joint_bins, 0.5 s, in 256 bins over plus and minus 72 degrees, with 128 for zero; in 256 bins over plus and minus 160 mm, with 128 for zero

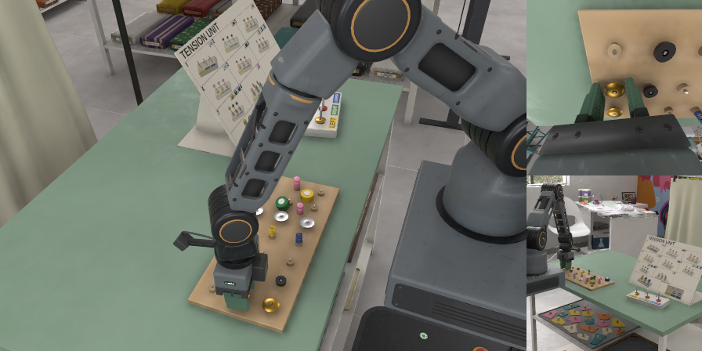R joints -33 45 110 0 25 21, 415 232 31, 1 0 -100, 21 -98 0, 35. Torso joints 496. Base. Camera 153 664 701, 33 -70 -63, -92 -40 -4

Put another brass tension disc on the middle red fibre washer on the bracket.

129 125 129 128 130 127 61 128 128 128 128
